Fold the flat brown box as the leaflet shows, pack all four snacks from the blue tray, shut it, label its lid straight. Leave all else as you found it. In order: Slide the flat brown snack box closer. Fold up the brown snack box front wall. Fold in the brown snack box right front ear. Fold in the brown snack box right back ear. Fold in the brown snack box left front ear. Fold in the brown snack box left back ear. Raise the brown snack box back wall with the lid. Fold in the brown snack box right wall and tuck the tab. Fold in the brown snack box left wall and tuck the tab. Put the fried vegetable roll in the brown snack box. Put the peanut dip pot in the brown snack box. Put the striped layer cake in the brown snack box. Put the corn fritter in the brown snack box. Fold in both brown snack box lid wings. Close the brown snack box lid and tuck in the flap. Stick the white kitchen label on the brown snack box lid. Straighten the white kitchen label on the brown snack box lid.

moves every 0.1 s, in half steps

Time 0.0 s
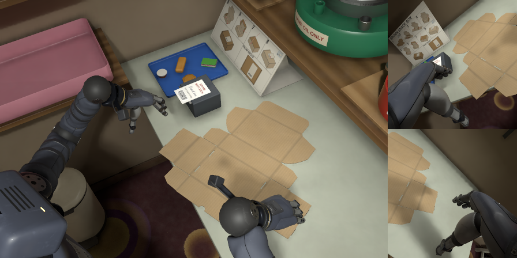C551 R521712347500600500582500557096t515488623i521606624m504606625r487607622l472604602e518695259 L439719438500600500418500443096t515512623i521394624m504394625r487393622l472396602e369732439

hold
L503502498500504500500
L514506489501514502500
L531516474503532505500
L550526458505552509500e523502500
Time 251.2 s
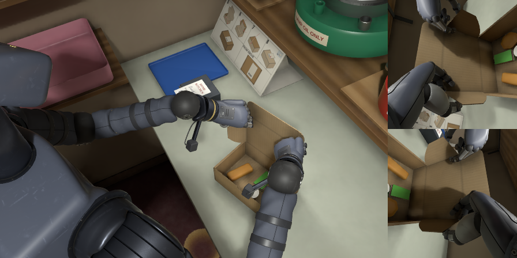C551 R544717391550584521478489597020t515521624i516568626m506544574r490540566l478539560e499707291 L509717427523584549404511526021t514481624i515432626m506457574r490460566l479461560e398697415

R492502495498482501500i499495500 L493502492499516503500i500506499
R492502495497484502500i500495500 L494502494499516503500i500505500
R492502495497484502500i500494500 L494502494498516501500
R492504495498484501500i501494500 L493502492498516501500i500504500
R492502495498482501500i501494500 L493502492499516503500i501505500
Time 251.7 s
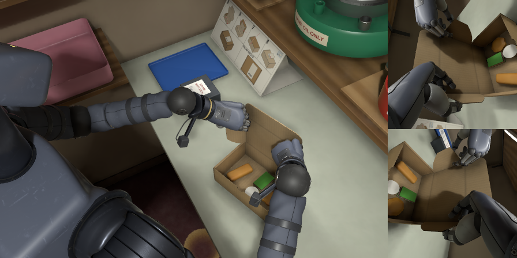C551 R541718390545585527463491592016t514520625i516560626m506544574r490540566l478539560e504704287 L507718425529585544409510541018t514481624i516439625m506457574r490460566l479461560e395694419

R492502495498482501500i501494500 L494502494499516503500i501505500
R495502496498484501500i500494500 L494502494499516503500i501505500
R493502497497484502500i500494500 L494502494499516503500i500505500
R492502495497484502500t501505500i500497499 L494502494498516504500i500505500
R495502496498488501500t501510499i501494497m500500499r500500499l501500499 L495502496498512501500i500505500
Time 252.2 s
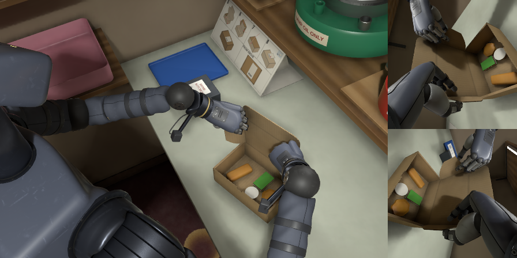C551 R540719389540586531449492586011t514522625i517552625m506544574r490540566l478539560e509701284 L506719424533586539416508554015t514482624i516446626m506457574r490460566l479461560e394691423

R497500499500494500500t502516497i502489495m500500497r500500497l501500497 Lt501493499i501504498m500500499
R498500501t502518495i502488494 Lt501487498i501508496m500500497r500500497l500500498
Rm500500497r500500497l501500497 Lt502482497i502512494l501500497
Rt501509498i501494498m500500497r500500497l501501497 Lt502485497i502510495m500500497r500500497
Rt501505499i501496499m500500497 Lt501488497i501508497m500500497r500500497l501499497
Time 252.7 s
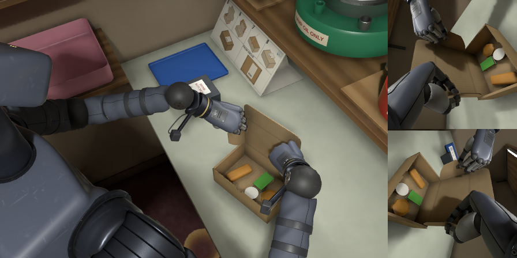C551 R539719389539586532448492585000t515532623i518544622m506544569r490540561l479540555e509700284 L506719424534586538417508555000t515470623i518457621m506457571r490460563l479461557e393691424

Rt501506499i501495499m500500497r500500497l500500498 Lt500494499i500503500m500500497r500500497
Rt501508498i501494498m500500497l500500498 Lt500497500i500500501m500500497r500500497l500500498
R497502499500498500500t501509498i501493498m500500497r500501497l500500498 L499500498501500502500t501495499i501503499m500500497r500500497l500500498
R487504498499494498500t502511497i501493497m500500497l500501498 L497504488502504503500t501494499m500500497l500500498
R479508496497490495500t502512497i501492496m500500497r500501498 L495508477505508504500m500500497r500499497l500499498
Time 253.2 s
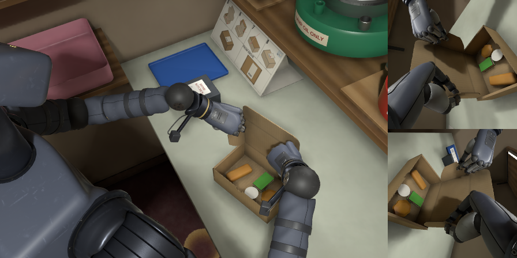C551 R538719389539586533445493583000t515531623i519543623m506544565r490541558l479540552e509700283 L506719422533586539418506556000t515470623i519457622m506457566r490460559l479460553e393691424

R474512492496484493500t502514496i501491495m500501498r500501498l500501499 L492512475507514503500m500500497l500499498
R476516487496480493500i501490495l500501499 L485516476508520502500i500504499m500499498
R478520483497478490500m500501499r499501499 L479518477510522501500t501493499r499499499l500499499
R479524480500476488500r499502499e493496474 L478522478512522500500t501495499i500503499m500499499
R480526479505476485500t502515496i502488495 L479526480515524498500t501492499i501505498m500499500r499498499
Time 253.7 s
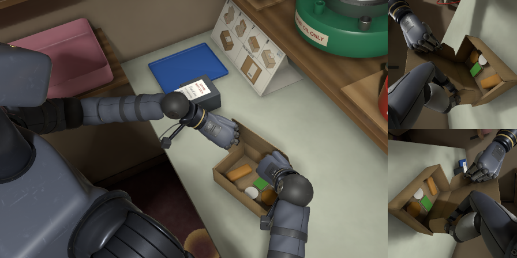C551 R531724385541583539430501571000t516531623i518544623m506545563r490543556l478541551e509699278 L501724415540582540430499571000t515470624i518456623m506455563r490458556l478458551e390691425

R480528479507478481500 L480528482519524493500r500499500
R481532481509480480500 L480530482519522489500t501491498i501506497
R483534484512480481500 L481532484518520487500t501489497i501507497
R485534483515480482500 L483534487518518487500t501487497i501509496
R489534486513484483500 L486532488518516487500t501486496i500511494r500499499
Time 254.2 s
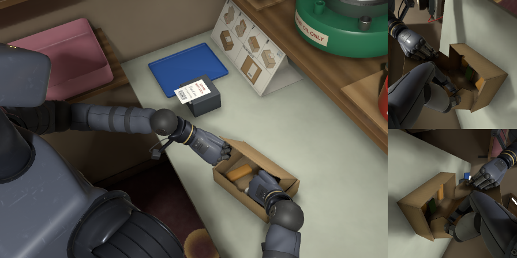C551 R527732380546569556418508557000t516531624i518544623m506545563r490543556l478541551e505697267 L496732411557569545444492583000t516470624i519456623m506455563r490457556l478458551e381693424

R493522492507490489500 L492522491511510491500t501484495i500513493m500500499
R499510498 Lt502482495i503514493
hold
hold
R501502502
Le509478523
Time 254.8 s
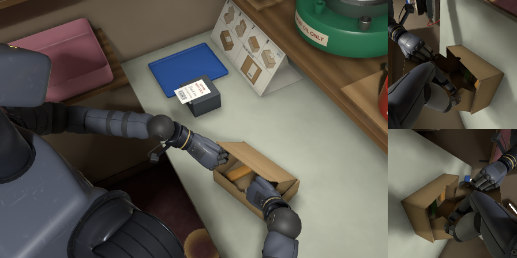C551 R527733379547565559417510555000t516531624i518544623m506545563r490543556l478541551e504696264 L496734410560566546446490584000t516469624i518456623m506455562r490457556l478458551e378693424

Rt500516495 Le515454545
Le521442550
Le524442547
Le525442541
Le526444536
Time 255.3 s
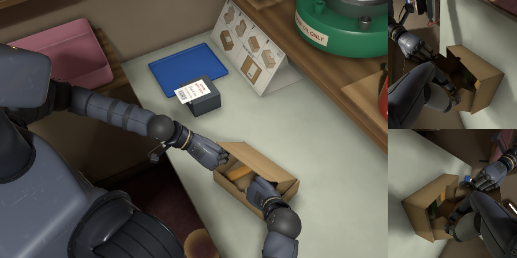C551 R527733379547565559417510555000t516531624i518544623m506545563r490543556l478541551e504696264 L496734410560566546446490584000t516469624i518456623m506455562r490457556l478458551e383680435

Le528446530
Le529448525
Le527450521
Le529452517
Le532454514
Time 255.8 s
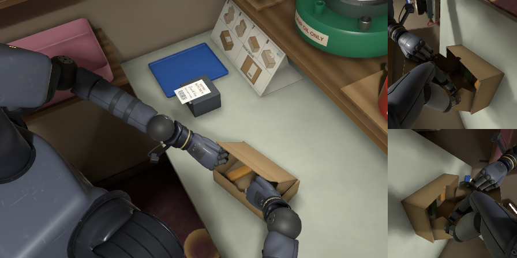C551 R527733379547565559417510555000t516531624i518544623m506545563r490543556l478541551e504696264 L496733411560566546446491584000t516469624i518456623m506455562r490457556l478458551e390667442

Le528458511
Lt501483495
hold
hold
Lt500491497i501508496
Rt499515495i502487493 Lt500499500i500501500
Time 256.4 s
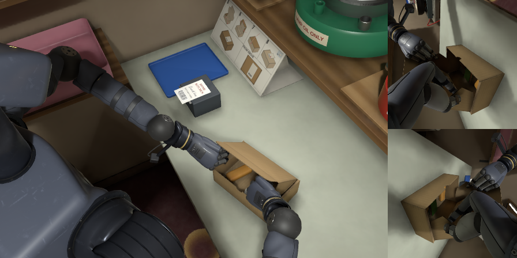C551 R527733379547565559417510555000t516531624i518544623m506545563r490543556l478541551e504696264 L496733411560566546446491584000t516470624i518456623m506455562r490457556l478458551e393661443

Lt500501500i499499500
Lt500502500i499498501
Lt500503500i499497501
L501502502t500505499i499491501m500501502r500501502l500501502
Lt500509499i497479502m500501507r500502504l500501504
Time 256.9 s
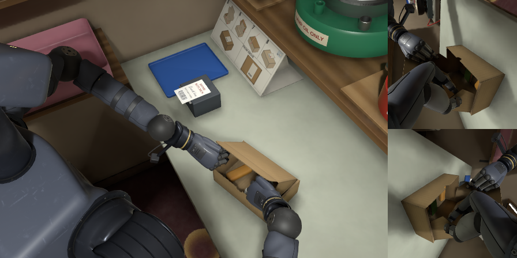C551 R527733379547565559417510555000t516531624i519544623m506545563r490543556l478541551e504696264 L496734411560566546446491584006t516475625i517452624m506455563r490457556l478459551e393662443

Lt500508499i498482501m500501509r500503505l500501503
Lt500506500r500501506l501501505
Lt499500500m500500505r500501504
Lt500495500m500500502r500500504l501501504
Lt500492500m500500502l500500502
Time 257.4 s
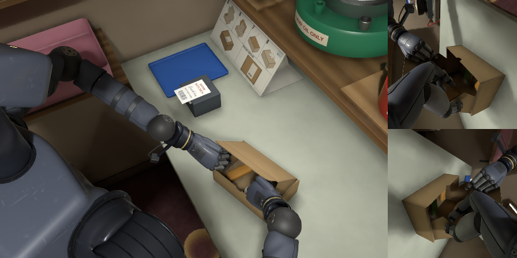C551 R527733379547566559417510555000t516531624i519544623m506545563r490543556l478541551e504696264 L496734411560566545446491584021t515481624i515434625m506456573r490460564l479461558e393662443

L491496494t500492500r500500502l500500502
L477490477t500493500l500500501
L467486464497500499500t500494500
L467482461492496498500t500495500
L475478466485490495500
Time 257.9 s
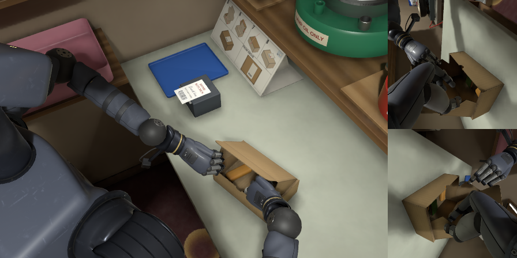C551 R527733379547566559417510555000t516531624i519544623m506545563r490543556l478541551e504696264 L491731405560566545446492584012t515473624i515434625m506456574r490460566l479461560e388664443

L483472468478484490500t499500500
L490468468474480488500t500501500
L490468468472480489500t500502500
L493470469471480487500t500501500
L497470472473478486500e468552470
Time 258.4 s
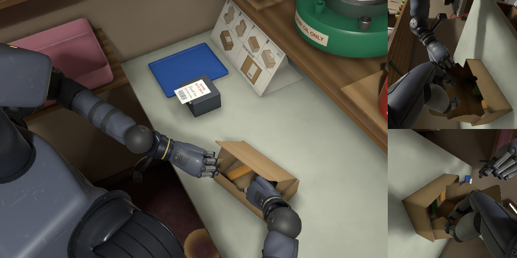C551 R527733379547566559417510555000t516531624i519544623m506545563r490543556l478541551e504696264 L487723396559571539434516573012t515472624i515434625m506456574r490460566l479461560e377676438

L499472475473478486500e472552465
L502472480474478483500e473554460
L507474484475478482500e476554453
L511474487477478481500
L515476491478476483500
